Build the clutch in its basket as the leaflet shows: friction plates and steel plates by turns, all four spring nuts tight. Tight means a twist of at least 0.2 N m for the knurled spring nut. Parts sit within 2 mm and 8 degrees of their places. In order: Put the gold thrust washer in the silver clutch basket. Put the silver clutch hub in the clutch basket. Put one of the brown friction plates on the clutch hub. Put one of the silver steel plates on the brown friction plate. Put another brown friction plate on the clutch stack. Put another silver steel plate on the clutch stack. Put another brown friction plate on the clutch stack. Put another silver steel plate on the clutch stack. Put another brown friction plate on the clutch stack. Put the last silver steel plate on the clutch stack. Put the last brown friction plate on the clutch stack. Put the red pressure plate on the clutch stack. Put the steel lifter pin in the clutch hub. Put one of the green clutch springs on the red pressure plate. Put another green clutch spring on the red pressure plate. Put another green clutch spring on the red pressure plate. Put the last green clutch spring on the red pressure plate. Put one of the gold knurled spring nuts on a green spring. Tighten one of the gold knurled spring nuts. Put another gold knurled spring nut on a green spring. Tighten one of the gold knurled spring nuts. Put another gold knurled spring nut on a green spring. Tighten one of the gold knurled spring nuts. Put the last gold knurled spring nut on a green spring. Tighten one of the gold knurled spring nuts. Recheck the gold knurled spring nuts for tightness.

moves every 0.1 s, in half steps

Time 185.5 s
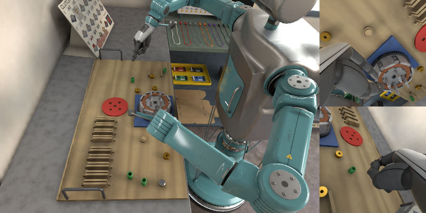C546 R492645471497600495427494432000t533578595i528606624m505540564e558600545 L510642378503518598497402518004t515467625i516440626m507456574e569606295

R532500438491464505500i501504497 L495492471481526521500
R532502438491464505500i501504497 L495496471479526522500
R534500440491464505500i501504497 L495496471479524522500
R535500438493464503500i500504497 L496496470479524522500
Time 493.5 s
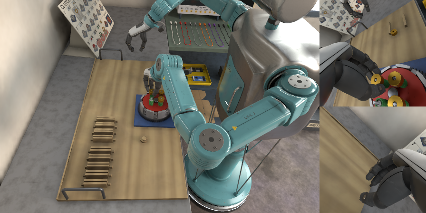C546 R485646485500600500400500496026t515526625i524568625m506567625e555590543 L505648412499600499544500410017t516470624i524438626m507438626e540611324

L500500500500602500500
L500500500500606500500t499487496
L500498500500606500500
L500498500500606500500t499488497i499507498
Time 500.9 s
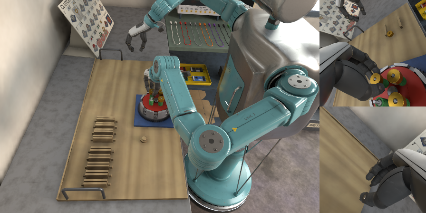C546 R485646484500600500400500496026t515526625i524568625m506567625e555590543 L505648412499600500537500407017t516469624i524436625m507437624e540612324

L498498501500604500500
L500498503498606501500
L501498502498606501500
L501498502498600501500t500490498i499505499m499504499
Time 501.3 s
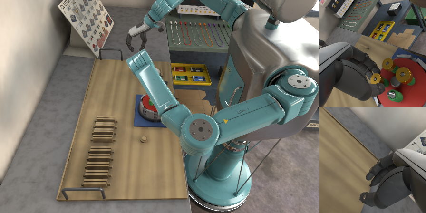C546 R485646485500600500400500496026t515526625i524568625m506567625e555590543 L505648412499600500462500407017t516469624i524437625m507437625e535613333

L501498502500566500500t500497499i500502499m500501499
L501498502500520500500t500501500i500499500m500499500
L502500499497464500500i500498500m501498500
L500500497497418500500t500500499i500497500m500497500e524498434
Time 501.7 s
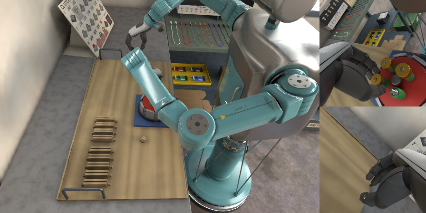C546 R485646485500600500400500496026t515526625i524568625m506567625e555590543 L505648413499600500463499407021t516472624i524435625m507436625e534613338

L502500499500398500500t500500499
L502500499503396500500
L503500500503398500500i500501500e523502456
L501500502503398500500t499500501m500501501e513516482
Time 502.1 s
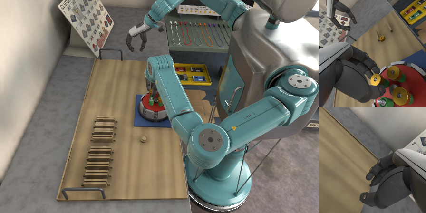C546 R485646485500600500400500496026t515526625i524568625m506567625e555589543 L505648412498600499528500404023t516472624i524434625m506434625e539612325

L500500500503396500500t499497501i500503501m500504501
L500500500503398500500i500504500
L498498501503430500500t500495500i500505500m500506500
L498500501502474499500t501496499i499501500m500503499
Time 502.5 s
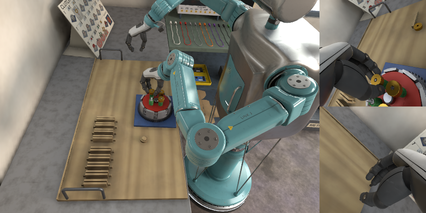C546 R485646485500600500400500496026t515526625i524568625m506567625e555590543 L505648413498600501583502444019t514472625i524437626m507437626e539615327

L500500500499532498500t502490497i499502499m500504497
L502502499497580500500t503485495i499504498m499505496
L500500500498600501500i499505498m499506497
L500498500500602500500i499506498
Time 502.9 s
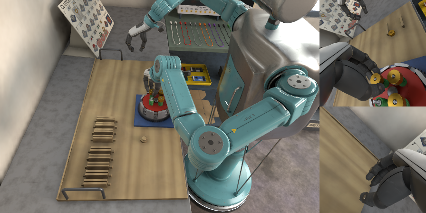C546 R485646484500600500400500496026t515526625i524568625m506567625e555590543 L505648412499600500548500412017t516469624i524436625m506437625e540614324

L498498501500602500500t500488497i499507498
L500498503498604501500
L501498502498606501500
L501498502498604501500t499490497i499506498m500505498
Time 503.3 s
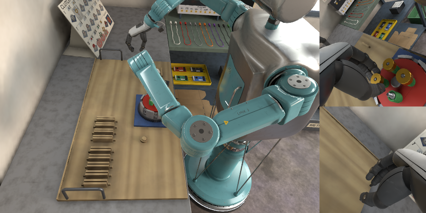C546 R485646485500600500400500496026t515526625i524568625m506567625e555590543 L505648412499600500465500406017t517469624i524436625m506438625e536614333

L501498502500574500500t500496499i500502500m500502500
L503498500500534500500t500501500i500499500m500499500
L502498499498510501500i500498500
Lt500501500i500498500m500498500
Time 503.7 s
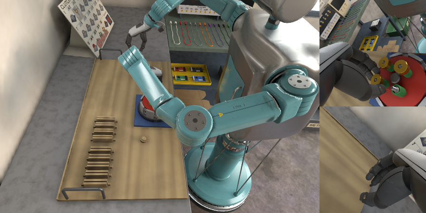C546 R485646484500600500400500496026t515526625i524568625m506567625e555590543 L505648412499600501443500418021t517472625i524435625m506436625e533613341

Lt500501500i500497500m500498500
Li500499500
L500500500500496500500
L500502500500464500500
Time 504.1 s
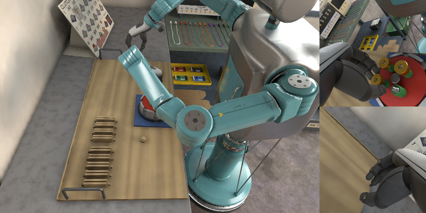C546 R485646485500600500400500496026t515526625i524568625m506567625e555590543 L505648413499600500447500415023t517473625i524433625m506435625e533613341

L500502500500424500500e524502434
L500500497502400499500
L502500499503394500500
L501500502503396500500t499500500m500499500
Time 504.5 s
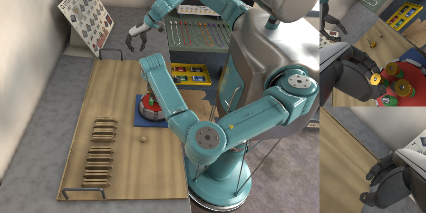C546 R485646484500600500400500496026t515526625i524568625m506567625e555589543 L505648412498600499507499400023t517473625i524434625m506435625e538613327

L501500502503398500500t498498500m501501500
L500500500504398499500t499494500i500504500m501505500
L500498500504398499500t499494500
L500498500503424500500t500499500i500505500m500500499
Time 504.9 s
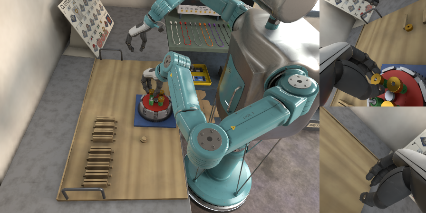C546 R485646485500600500400500496026t515526625i524568625m506567625e555589543 L505648412499600500578501437019t514471625i524436625m507437626e539612325

L500500503500464500500t501495499i499501500m500502499
L500500500499520498500t502490497i499502499m500505498
L500500500497570500500t503488497i499502499
L500500500498596501500i500503499
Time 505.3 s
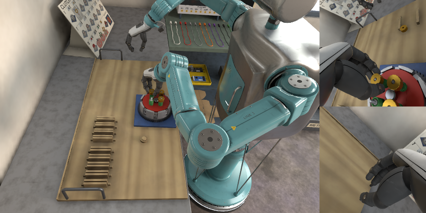C546 R485646484500600500400500496026t515526625i524568625m506567625e555589543 L505648412499600499560500420018t516469625i524436625m507437625e539612325

L500500500500602500500t501488497i499505499m499506498
L498500501500604500500t500487496i499506498
L498500501500604500500t500486496m500507498
L500500500500606500500m500506498
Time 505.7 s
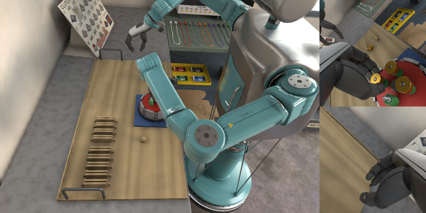C546 R485646485500600500400500496026t515526625i524568625m506567625e555589543 L505648412499600500488500401017t516469625i524436625m506438625e538612328

L501500502498606501500t500487496
L501498502498582501500t500494498i500503499m500503499
L501498502498542501500t500501500i500499500m499500500
L502500499498486501500m500499500
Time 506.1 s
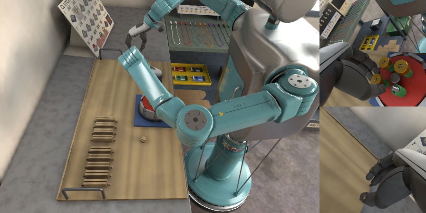C546 R485646485500600500400500496026t515526625i524568625m506567625e555589543 L505648413499600501445500416020t516471625i524436625m506438625e533612340

L502500499500432500500t500501500i500498500m500498500e519500444
L502500499500402500500t500501500i500497500m500497500
L502500499502394499500t500502500i500497500m500497500
L500500500502396499500
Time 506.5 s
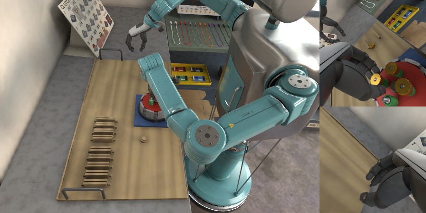C546 R485646485500600500400500496026t515526625i524568625m506567625e555590543 L505648412499600499512500401024t516473625i524433625m506434625e538612327

L500500500503398500500t500502500i500501500e517504471
L501500502503398500500t499493500i500504501m501505500
L501500502503396500500
L498498501503416500500i500505500m500505500
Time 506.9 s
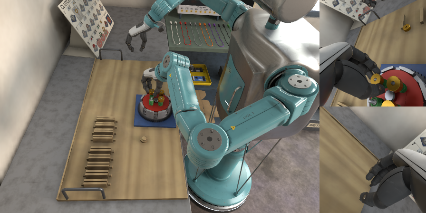C546 R485646485500600500400500496026t515526625i524568625m506567625e555589543 L505648412499600500576501435020t514471626i524435626m507436626e539612325

L498498501503456500500t501499499i500507499m500501499
L500500500500508500500t501493498i500503499m500503499
L502500499497562500500t502487497i499504499m500505498
L502500499497594500500t502484496i499504498m499506498
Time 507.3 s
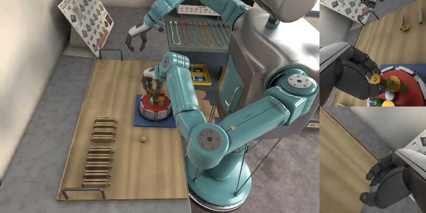C546 R485646485500600500400500496026t515526625i524568625m506567625e555589543 L505648412499600499563500422017t515469625i524437626m507437626e539613325

L500500500500602500500i499506498
L498500501500602500500t501485496i499508498m500508497
L498498501500604500500t501484495m500508497
L498500501498606501500
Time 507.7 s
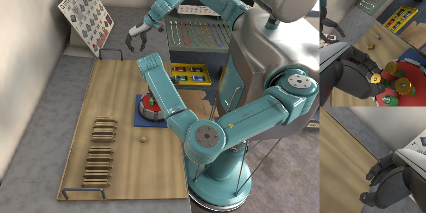C546 R485646485500600500400500496026t515526625i524568625m506567625e555589543 L505648412499600500492500400016t515469625i525437626m506437626e538612328

L500500500498606501500t500483495
L501498502500588500500t500491498i499504499m500504499
L501498502500550500500t500499500i500501500m500501500
L501498502498518501500t500501500i500499500m500499500
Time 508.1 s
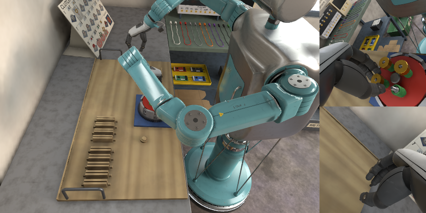C546 R485646485500600500400500496026t515526625i524568625m506567625e555589543 L505648413499600501444501417019t516471626i525437626m506437626e533612340

L502500499t500501500i500498500m500498500
Lt499501500i500497500m500497500
Lt499502500i500497500m500497500
L500500500t499504499i500497500m500496500
Lt500502499m500498500
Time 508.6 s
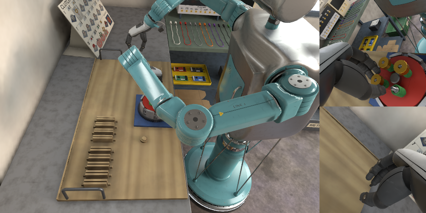C546 R485646485500600500400500496026t515526625i524568625m506567625e555589543 L505648412499600501443500418025t515474625i525433626m506433626e533612341

Li499499499m500499499
L500500500500480500500i499500499
L500500500500440500500t500499500
L500500497500408500500
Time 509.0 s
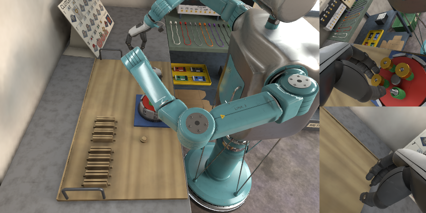C546 R485646485500600500400500496026t515526625i524568625m506567625e555589543 L505648413499600500461499408027t515474625i524433625m506433625e534613336

L500500497503396500500
L501500502504394499500
L501500502504398499500e519504467
L501500502503398500500t500495499i500503500m500504500
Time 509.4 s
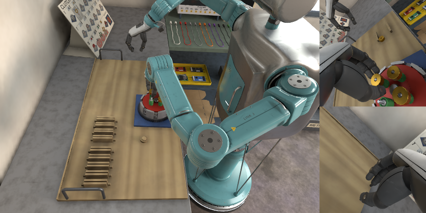C546 R485646485500600500400500496026t515526625i524568625m506567625e555589543 L505648412499600500536500407026t515474625i524433625m506432625e540613324

L500500500502396499500t500494499i500504500
L498498501503410500500t500495500i500504500m500505500
L498498501503446500500t500501500i500504500m500499500
L498500501500496500500t501497499i500501500m500501500
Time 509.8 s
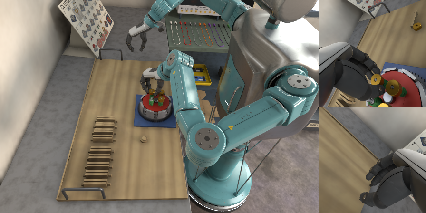C546 R485646485500600500400500496026t515526625i524568625m506567625e555589543 L505648412499600500581501441020t514471625i524436625m506436625e539614327

L500500500497552500500t502491497i499502499m500503498
L500500500497590500500t502489497m500504498
L499500498500602500500i499503499
L497498500500602500500t500489498i500505499m500505499
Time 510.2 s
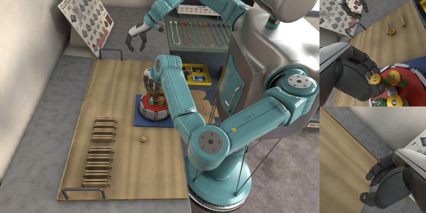C546 R485646484500600500400500496026t515526625i524568625m506567625e555589543 L505648412499600499542500409018t516469624i523436625m506436625e540613324

L498498501500604500500t499489497
L498498501500606500500m500505498
L500500500500606500500t499488496i499506498m500506497
L501498502498594501500t500492498i499504499m500504499
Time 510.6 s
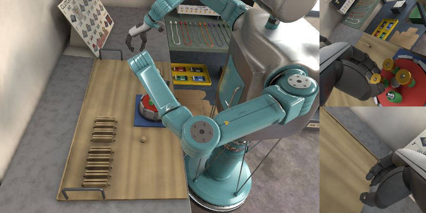C546 R485646484500600500400500496026t515526625i524568625m506567625e555589543 L505648412499600501467500406017t516469624i524436625m507436625e535614334

L501498502498558501500t500498500i500501500m500501500
L501498502498522501500t500501500i500499500m500499500
Lt500501500i500498500m500498500
Lt500501500i500497500m500497500
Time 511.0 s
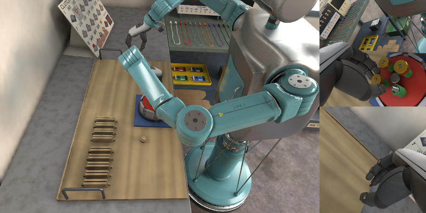C546 R485646484500600500400500496026t515526625i524568625m506567625e555589543 L505648412499600501444500417021t516471625i524435625m507435625e533613341

Lt500501500
Li500499500
L500500500500490500500t500500499
L500502500500456500500
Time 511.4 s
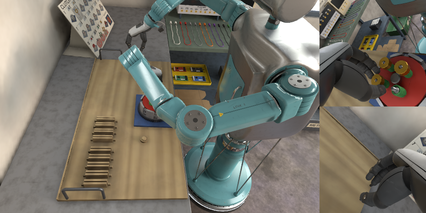C546 R485646485500600500400500496026t515526625i524568625m506567625e555589543 L505648413498600500446499416024t516473624i524433625m507433625e533613340

L499502498502426499500
L502500499502414499500
L502498499503410500500e526494440
L500500500503410500500t499501501
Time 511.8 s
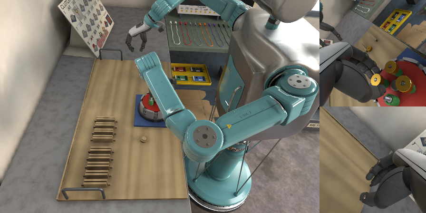C546 R485646485500600500400500496026t515526625i524568625m506567625e555589543 L505648412498600500503500400024t516472624i524433625m507433625e538614328

L500500500502412499500
L501500502503412497500
L501498502503422500500
L500500500503454500500
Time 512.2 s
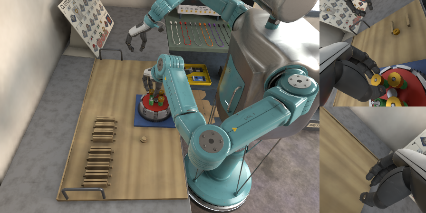C546 R485646485500600500400500496026t515526625i524568625m506567625e555589543 L505648412499600500561501421025t516473625i524433625m507433625e540613324

hold
hold
Lt499495500i500504500m500504500
Lt499494500i500505500m500505500
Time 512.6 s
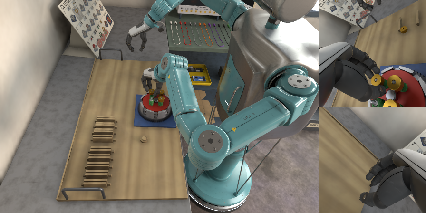C546 R485646485500600500400500496026t515526625i524568625m506567625e555589543 L505648412498600501566502425023t515472625i524434625m507434625e540613324

L500500500500498500500t500494500i500505500m500505500
Lt500500499i500505500m500505500
Lt501489497i499504499m499504498
Lt502477492i498509497m499509496
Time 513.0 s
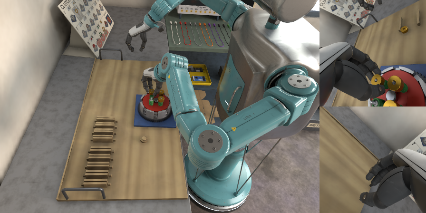C546 R485646485500600500400500496026t515526625i524568625m506567625e555589543 L505648413498600501567502426018t515471625i524438626m506438625e540613324

Lt504466486i497514494m499513493
Lt504466486m499514493
L498500501500512500500i497515494m499515493
L500500500497544500500
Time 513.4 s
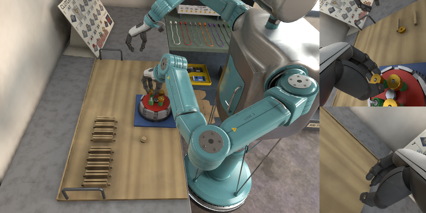C546 R485646485500600500400500496026t515526625i524568625m506567625e555589543 L505648412499600500561501421015t515469624i524438625m505439625e540613324

L500500500497574500500
L498500501500588500500i498516494
L498500501500590500500
L500500500498590501500
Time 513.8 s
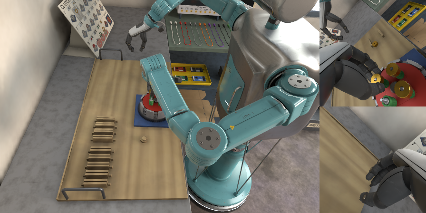C546 R485646484500600500400500496026t515526625i524568625m506567625e555589543 L505648412499600500502500400015t516468624i525438625m505439625e539613326

L500500500498590501500
L501500502498590501500
L501500502500580500500
L501500502500546500500t500468486m501513494
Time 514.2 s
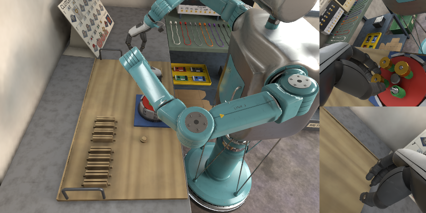C546 R485646485500600500400500496026t515526625i524568625m506567625e555589543 L505648412499600501446500416014t518469625i525438625m505440625e533613339

hold
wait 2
Lt498478492i497510496m499508496
Lt499495498i499502499m500502499
Lt500501500i500499500m500499500
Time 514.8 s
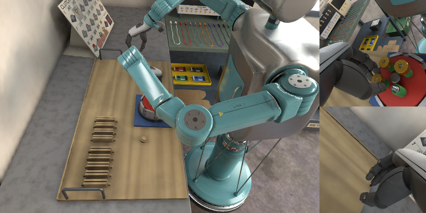C546 R485646485500600500400500496026t515526625i524568625m506567625e555589543 L505648413499600501444500417016t518469625i524437625m506439625e533613341

Lt500501500i501499500m500499500
Lt500501500i501498500m500498500
Lt500501500i500497500m500498500
Lt499503500i500496500m500495500
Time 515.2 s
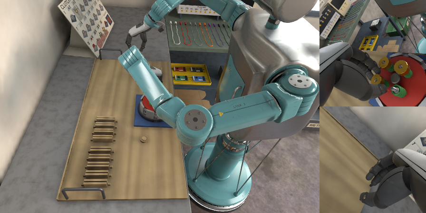C546 R485646485500600500400500496026t515526625i524568625m506567625e555589543 L505648413499600501444500417022t518472625i525434625m506436625e533612341

Lt498503499i499498500m500495500
Lt498501499m500497500
Lt498500500
hold
Lt499499500
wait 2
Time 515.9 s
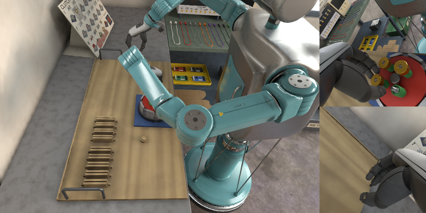C546 R485646485500600500400500496026t515526625i524568625m506567625e555589543 L505648413499600500444500417026t515474624i524433625m506433625e533613341

L499500498500458500500
L499500498500414500500e525500426
L502500499503394500500
L503498500503392500500
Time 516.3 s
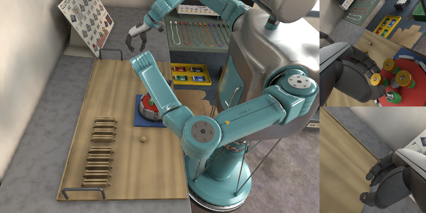C546 R485646484500600500400500496026t515526625i524568625m506567625e555590543 L505649412499600499481499402025t515473624i524433625m506433625e537612329

L501498502503396500500e523502458
L501498502503402500500e515516480
L498498501504436499500
L498498501503474500500
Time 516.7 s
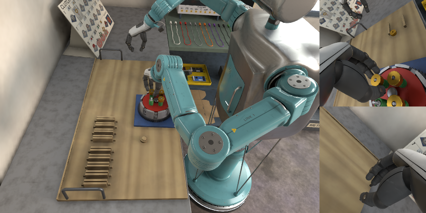C546 R485646485500600500400500496026t515526625i524568625m506567625e555590543 L505648412499600500554501416025t515473624i524433625m506433625e540614324

hold
Lt500498500i500502500m500502500
Lt500496500i500504500m500504500
Lt500496500i500504500m500504500
